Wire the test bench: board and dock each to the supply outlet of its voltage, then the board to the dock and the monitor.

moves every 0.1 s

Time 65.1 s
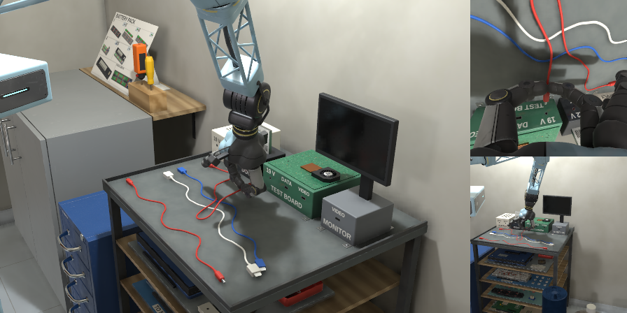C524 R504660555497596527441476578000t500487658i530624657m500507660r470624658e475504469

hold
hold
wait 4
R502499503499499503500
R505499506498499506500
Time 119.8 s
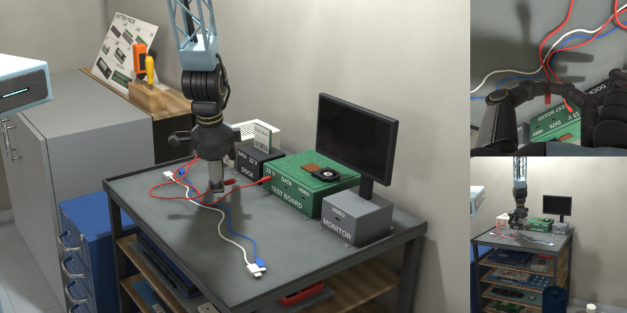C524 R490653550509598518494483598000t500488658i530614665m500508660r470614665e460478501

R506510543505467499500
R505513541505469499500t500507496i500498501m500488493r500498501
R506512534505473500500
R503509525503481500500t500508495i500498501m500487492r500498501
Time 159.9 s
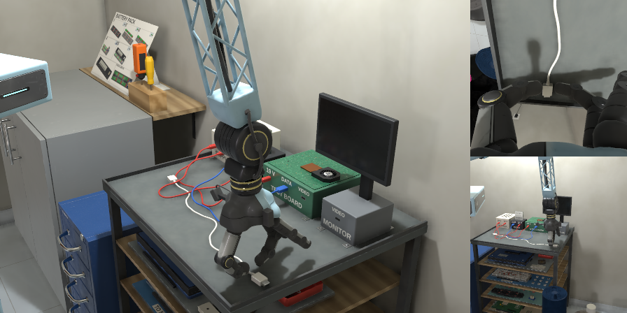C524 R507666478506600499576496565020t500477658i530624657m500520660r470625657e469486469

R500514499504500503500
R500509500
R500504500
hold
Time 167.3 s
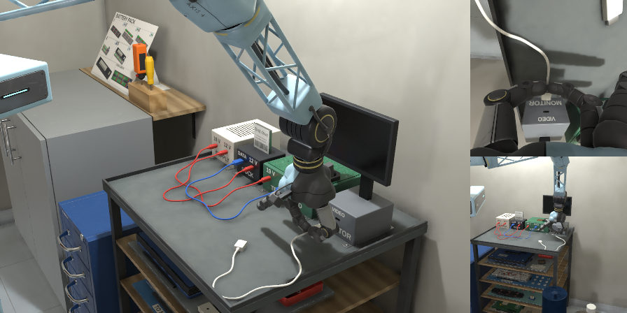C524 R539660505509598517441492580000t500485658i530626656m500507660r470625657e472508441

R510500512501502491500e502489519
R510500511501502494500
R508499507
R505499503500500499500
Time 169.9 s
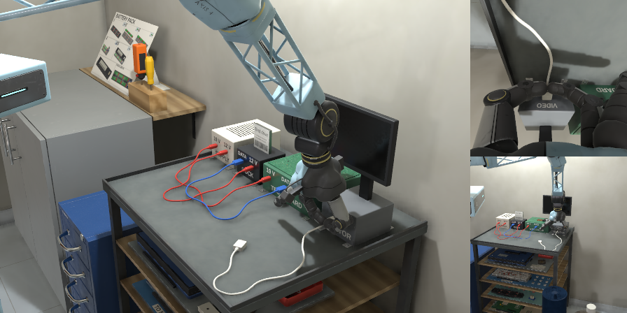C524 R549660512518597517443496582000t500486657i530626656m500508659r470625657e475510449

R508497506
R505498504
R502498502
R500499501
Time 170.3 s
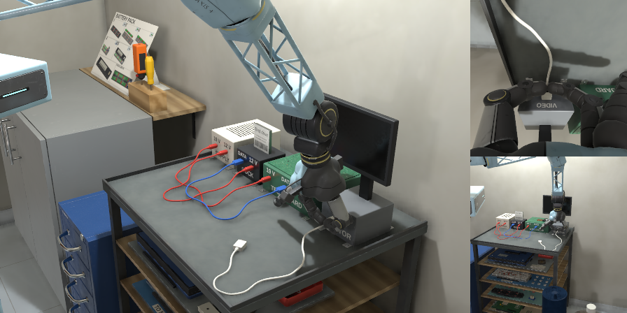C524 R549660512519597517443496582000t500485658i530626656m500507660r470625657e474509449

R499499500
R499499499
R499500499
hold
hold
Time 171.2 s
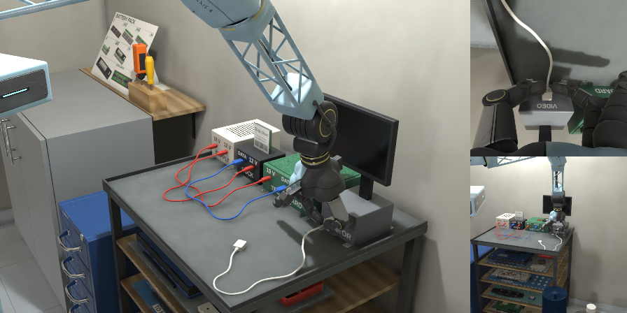C524 R548660511519597517443496582012t500482658i530625657m500517660r470620661e474509448

Rt500495500m500503500r500505496
hold
R499498499
R497495498
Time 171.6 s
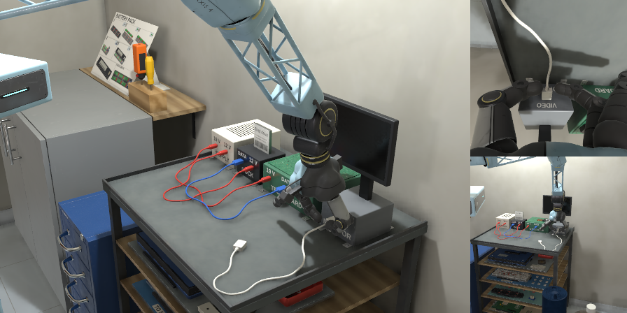C524 R548659511519597517442496582020t500477658i530625657m500521660r470624658e474508448

R491488496500499500500
R481481492500496500500
R468480488500492500500
R454485484500487500500
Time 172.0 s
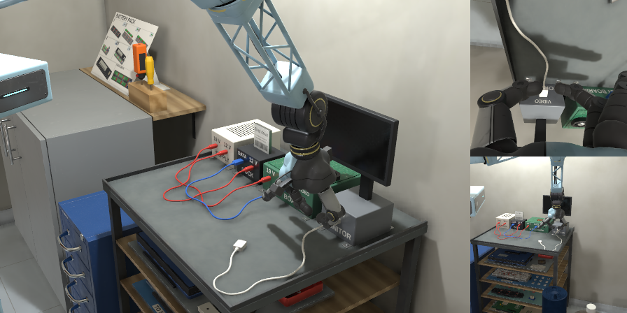C524 R543654509518597518439497579020t500477658i530625657m500521660r470623658e470499444

R445492483501483500500
R440497483501481501500
R440501483500481501500e484488470
R442504484500482501500
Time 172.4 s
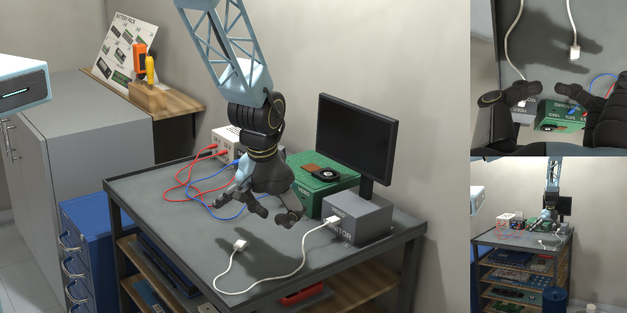C524 R515650501513596523419497559020t500477658i530625657m500521660r470623658e463490433

R451505487500485501500
R465505490500489501500
R480504495500493501500
R492502498
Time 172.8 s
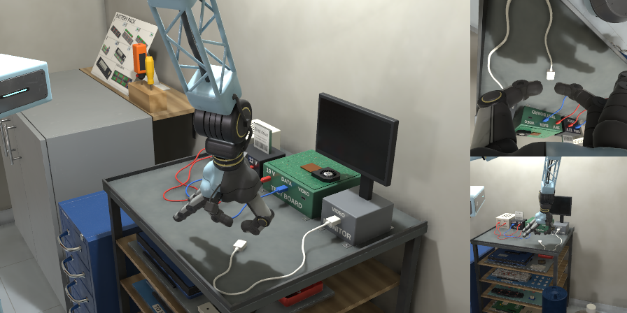C524 R500652497509596525410497544020t500477658i530625657m500521660r470623658e460487428

hold
hold
hold
R501508501496500502500
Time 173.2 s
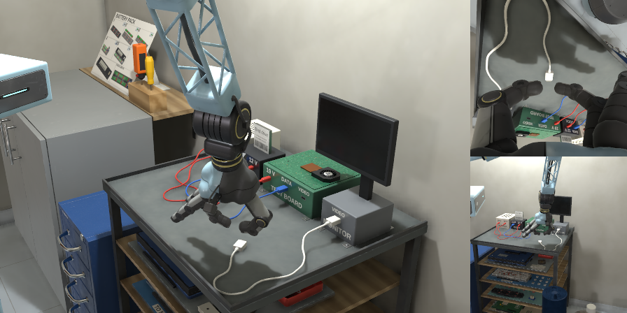C524 R499652497508596525410496544020t500477658i530625657m500521660r470623658e460488427

R501517504492499504500
R501527508488499507500
R501533508485499508500
R501530506487499506500
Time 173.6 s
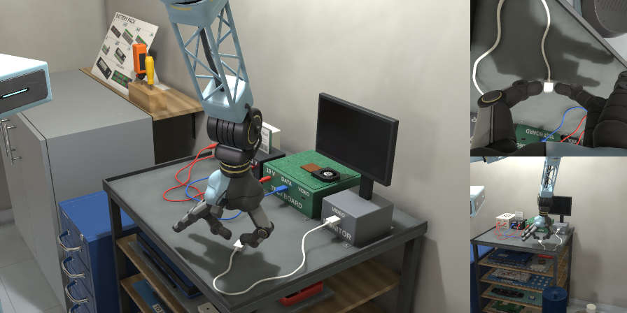C524 R499663498499600509410495543020t500477658i530625657m500521660r470623658e468496440

R501522504492499503500
R500513501
R500507500499500500500
hold
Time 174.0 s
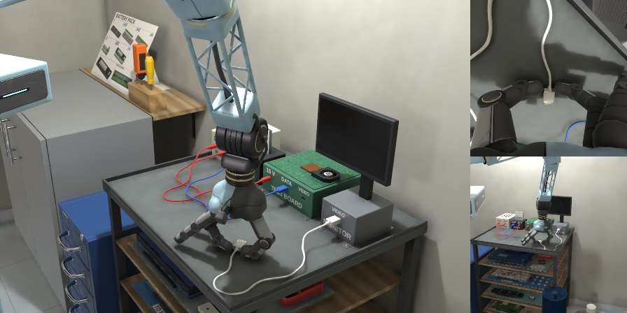C524 R500669499496600502410495543019t500478657i530625657m500521660r470623658e472501446

R499503501
hold
Rt500499502
Rt500502501m500499500
R498502500t500505501m500495500
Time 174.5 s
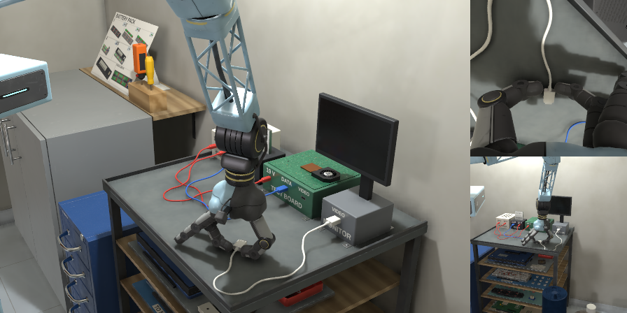C524 R500670499496600502410496543019t500478657i530625657m500521660r470623658e472501447

R497502499t500504501
Rt500503501m500495500
Rt500502501m500495500
R498502500t500502501m500495500
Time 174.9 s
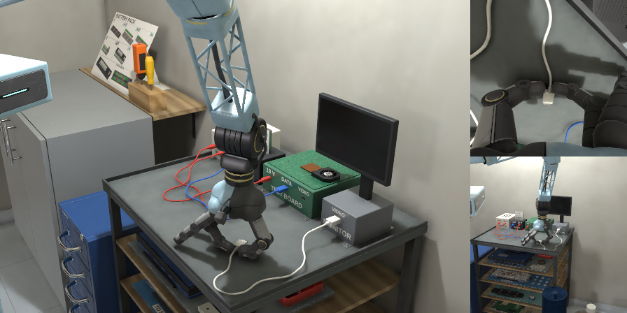C524 R499670499496600502410496542009t500482657i530625657m500515660r470623658e472501447

Rt500503501m500495500
Rt500503501m500495500
Rt500503501m500495500
Rt500503501
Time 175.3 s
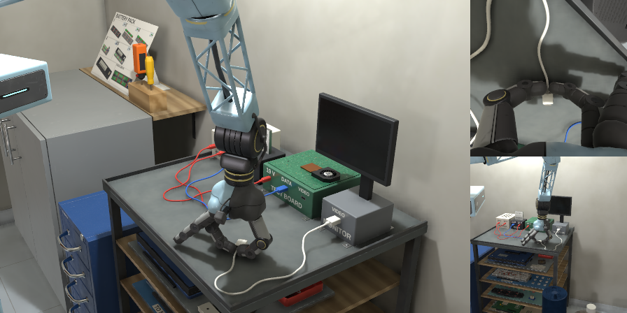C524 R499670499496600502410496543002t500485657i530625657m500510660r470623658e472501447

Rt500500501m500500501
R499501500t500502499i500498501m500495497r500500499
R499499500i500497502r500499501
R499493500i500495504r500499501
R500485501500501500500i500496504
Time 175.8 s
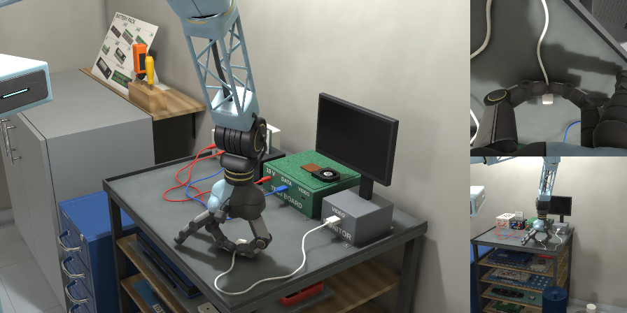C524 R499668499496600502410495542000t500486657i530622659m500508660r470621660e471500447

R504476505501503500500t500502499i500496503m500495498r500499500
R510471512502506500500i500495504r500498501e493486491
R517471521503510500500r500498501
R524475529504514500500r500495503
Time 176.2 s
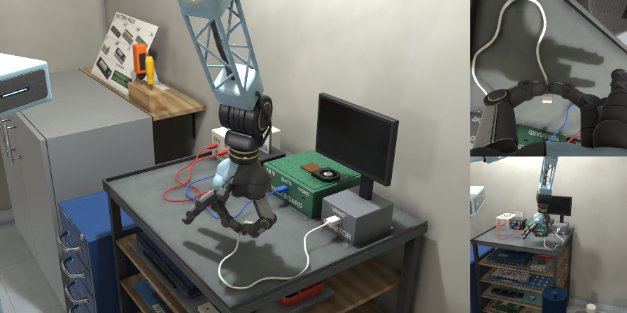C524 R502659503496600504413495548000t500486657i530617663m500508660r470619661e469494445

R529485537506518499500t500503499i500498501
R531497540506520498500i500499501r500497502
R529508538506519498500m500495497r500500501
R525514534505516498500i500501499r500501500
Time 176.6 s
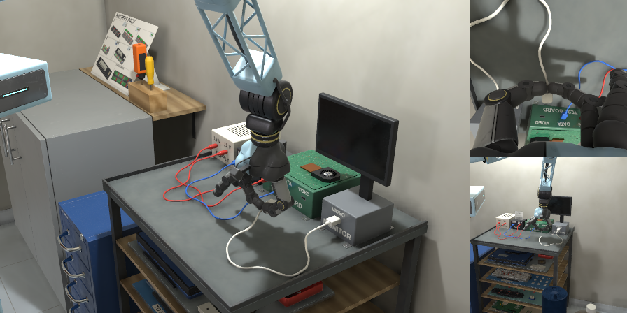C524 R515654519500599512429491570000t500486658i530615665m500508660r470615664e471497452

R518515524504511498500i500501499r500501500
R511512514503507498500r500501499
R505507506i500502499
R501502502500501499500
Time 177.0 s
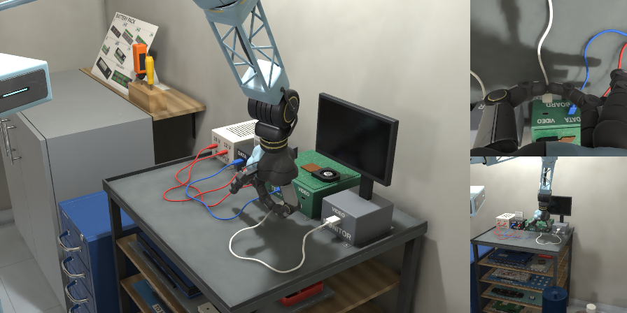C524 R522660528504599517440489579000t500486658i530617663m500508660r470616664e474503458

R500500500
Ri500499500
Ri500508493r500507494
Ri500509492r500509492
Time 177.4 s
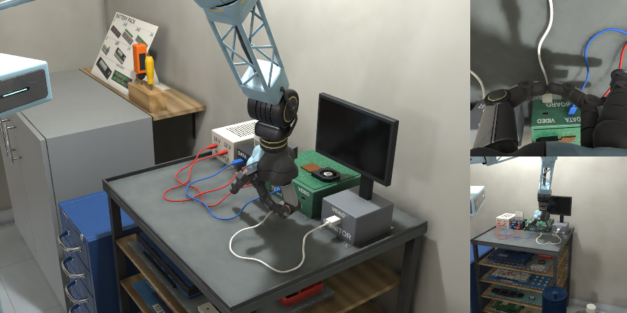C524 R522660528504599516440489579000t500486658i530618662m500508660r470618662e474502459

hold
hold
hold
hold
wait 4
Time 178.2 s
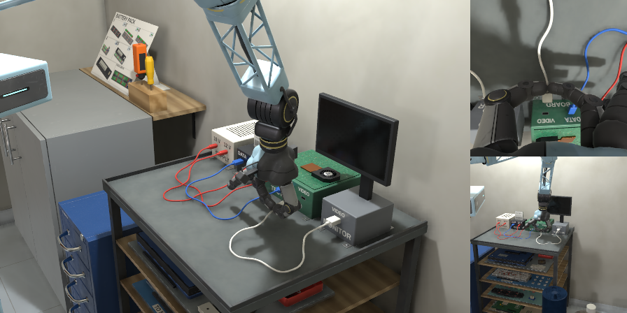C524 R522660528504599516440489579000t500486658i530626656m500508660r470626655e474502459

R502499502499502500500
R505499506498504500500
R509498510497505500500
R512499512496506500500
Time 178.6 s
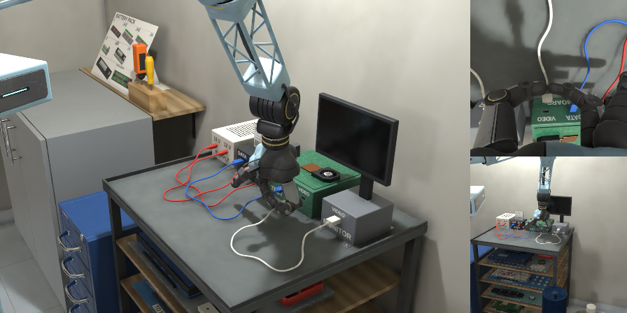C524 R524660531505599514444491583000t500486658i530626656m500508660r470626655e474502463

R511499509
R508499506
R504499502
hold
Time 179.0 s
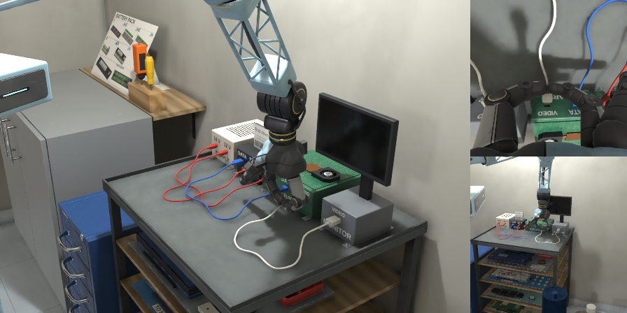C524 R528659533505599511447493585000t500486658i530626656m500508660r470626655e475503468

hold
hold
R501500500
R503500502499500500500
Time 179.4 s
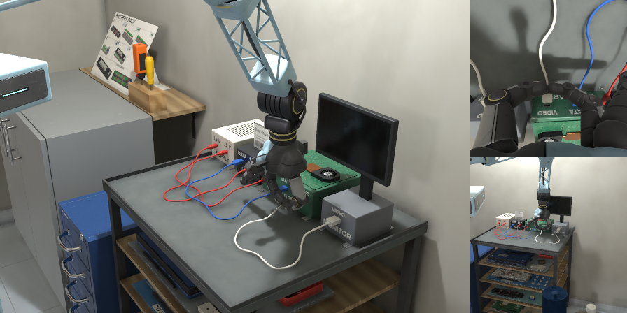C524 R528659533505599511447493585000t500486658i530626656m500508660r470626655e475503468

R504500503
R504500503
R505500502
R505500502
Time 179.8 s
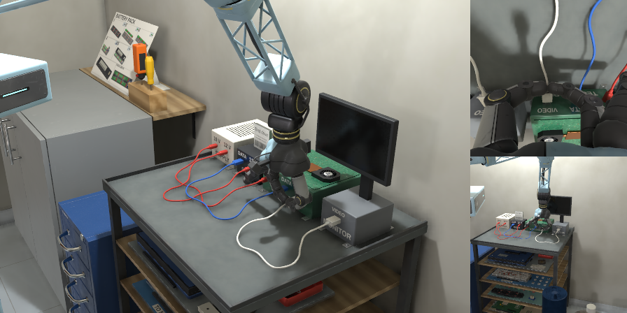C524 R530659535505599510447494585000t500486658i530626656m500508660r470626655e476505469

R504500503
R505499504
R506499505500498499500
R508499506500497499500
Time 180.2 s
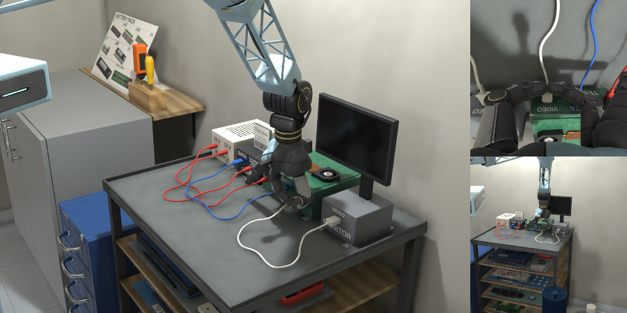C524 R531660535505599510446494584000t500486658i530626656m500507660r470626655e476506469

R509498507500497500500
R510498508
R511499509
R510500509r500499502
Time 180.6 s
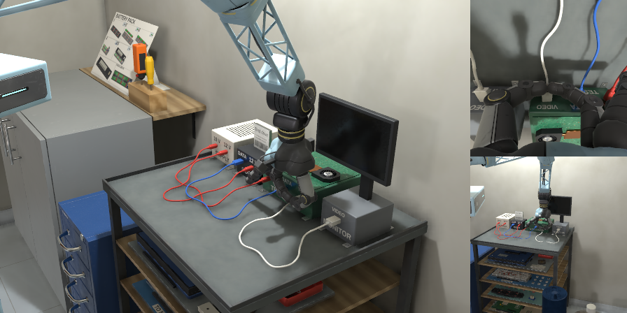C524 R532660536504599510444494582000t500486657i530626656m500507660r470626655e476508469

R512499509r500495505
R512499510
hold
R513499510
Rr500502498
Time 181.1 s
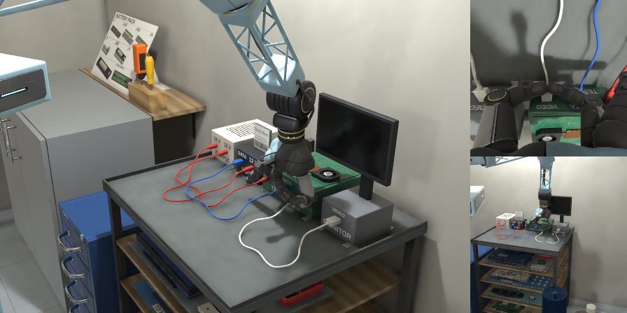C524 R532660536505599511443494582000t500486657i530626656m500507660r470625657e476508469

Rr500503497
R512499510r500504496
R510498509r500504496
R508498507r500504496
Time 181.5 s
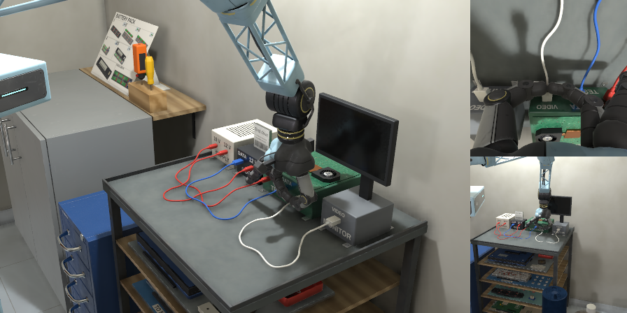C524 R532660536505599511444494582000t500486657i530626656m500508659r470626655e476508469

R505499505r500503497
R502499503500500500500e500501499
R500499501e500501497
R498499500r500498502e500500498
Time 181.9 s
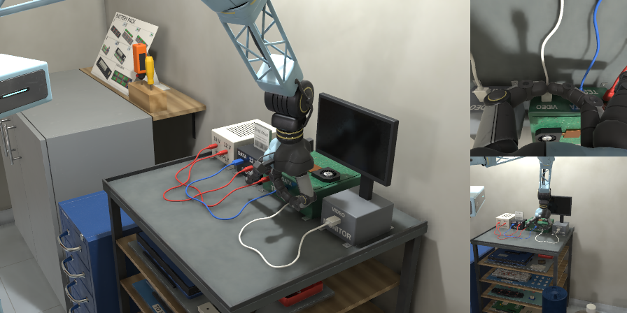C524 R532660536506599511443494582000t500486658i530626656m500507659r470628653e476507468

Rr500496504
R499500499r500497503
Rr500499501
Rr500501499
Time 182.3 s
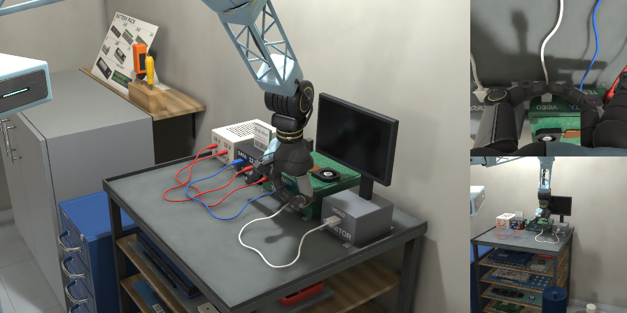C524 R532660536505599511444494582000t500486658i530626656m500507660r470625656e476507468

Rt500501500i500499501m500505500r500499501
Rt500497500m500510500r500499501
Rt500492501m500515501
R500499501t500488501m500513501
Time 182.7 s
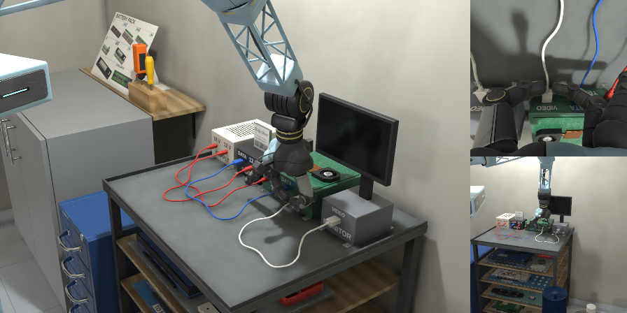C524 R532660536505599511444494582013t500482658i530625656m500518660r470625657e476507468

Rt500488500m500510500
Rt500492500
Rm500503500
hold
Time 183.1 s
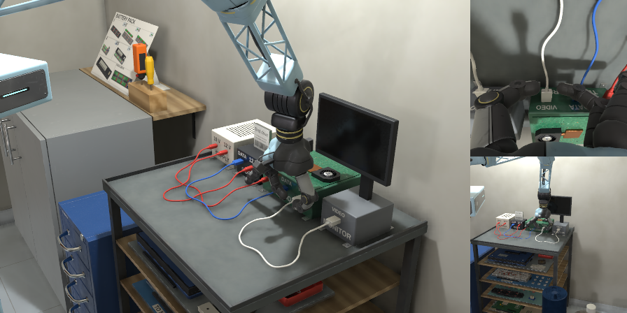C524 R532659536505599511444494582029t500472658i530625656m500525660r470625657e476507468

hold
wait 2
R498497499
R495491497
R489479493
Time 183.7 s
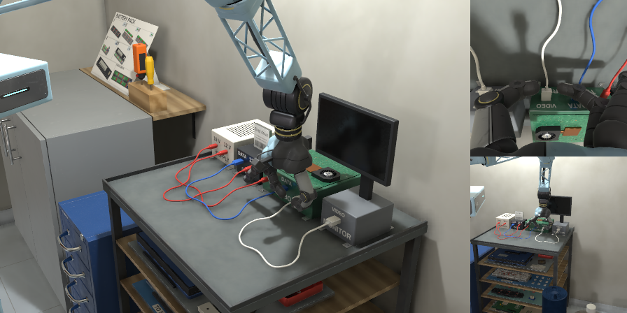C524 R530657535505599511444494582030t500472658i530625656m500525660r470625657e476505468

R482469488499500501500
R474460483498500501500
R467455478497500502500
R464453476497500502500
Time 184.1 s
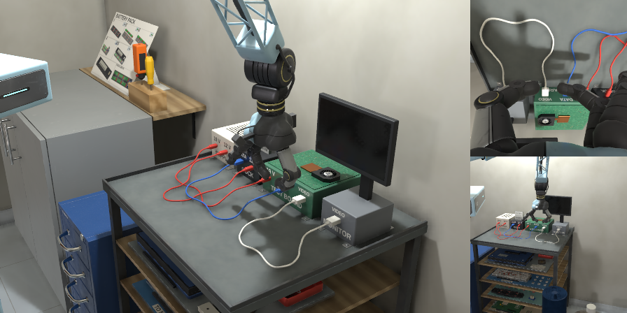C524 R518639527504600508444496583030t500472658i530625656m500525660r470625657e468486463

R463454475497500502500
R462455475496500502500
R462455475496500503500e468457482
R463456477496500503500e467461481
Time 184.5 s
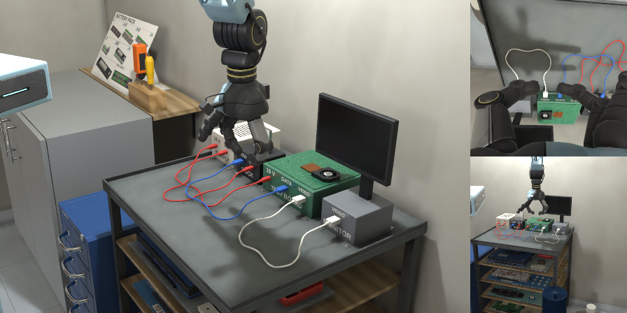C524 R502620517503600503444499583030t500472658i530625656m500525660r470625657e454465457

R467459477497500503500e466464484
R474469483498500502500e473473489
R483480489498500502500e483484493
R493491494
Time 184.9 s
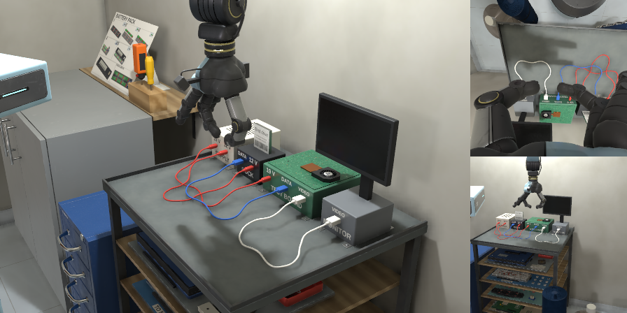C524 R492608510501600500444501583030t500472658i530625656m500525660r470625657e442452452

hold
R500500500
hold
hold
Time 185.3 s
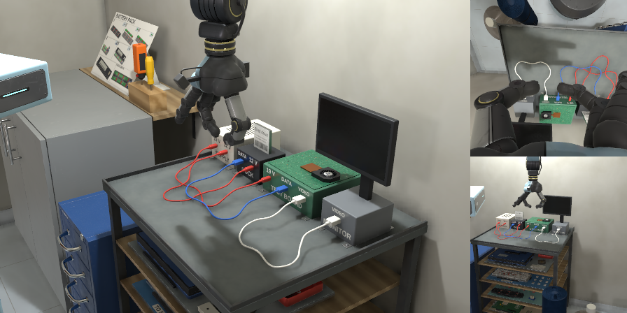C524 R492608510500600500444500583030t500472658i530625656m500525660r470625657e442452452

hold
hold
hold
hold
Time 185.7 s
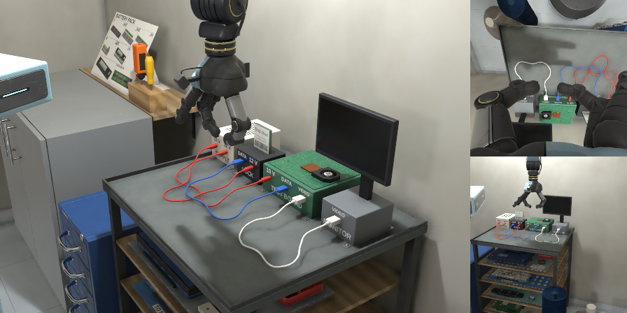C524 R492608510500600500444500583030t500472658i530625656m500525660r470625657e442452452

hold
hold
hold
hold
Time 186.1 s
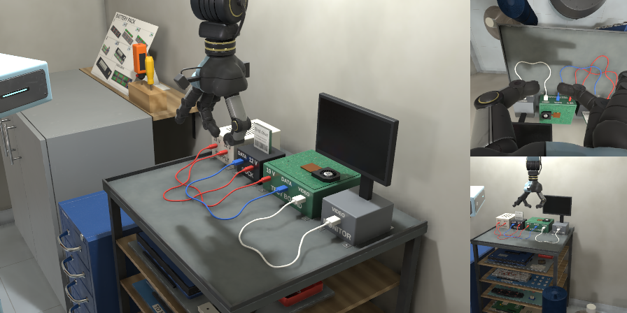C524 R492608510500600500444500583030t500472658i530625656m500525660r470625657e442452452

done
